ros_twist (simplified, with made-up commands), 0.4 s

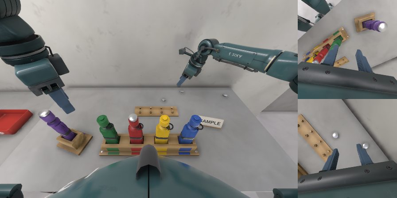R 610 -180 144, 21 29 -93, 89 -46 6, 50. L 306 221 291, 0 -1 -100, 73 68 -1, 48. Base. Head 0 45. Camera 110 0 498, 71 0 -71, 0 -100 0

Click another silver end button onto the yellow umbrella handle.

right_twist: {linear: {x: 0.143, y: -0.106, z: -0.150}, angular: {x: 0.22, y: -0.02, z: -0.59}}
right_gripper: {position: 0.050}
left_twist: {linear: {x: 0.000, y: 0.000, z: 0.000}, angular: {x: 0.00, y: 0.00, z: 0.00}}
left_gripper: {position: 0.048}
cmd_vel: {linear: {x: 0.000, y: 0.000}, angular: {z: 0.000}}
head: {pan: 0.00, tilt: 0.00}
